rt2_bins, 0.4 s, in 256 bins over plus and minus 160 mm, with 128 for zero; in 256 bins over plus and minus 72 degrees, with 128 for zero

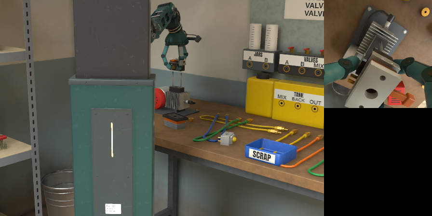R 544 -181 202, 0 0 -100, -78 62 0, 43, tips 0 -37 152, 23 13 151, -23 13 151. Base. Camera -1410 -170 505, 97 2 -24, 3 -100 1

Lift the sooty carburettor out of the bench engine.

0 115 141 141 128 128 128 206 128 128 128 128 128 128 127 127 128 128 128 128
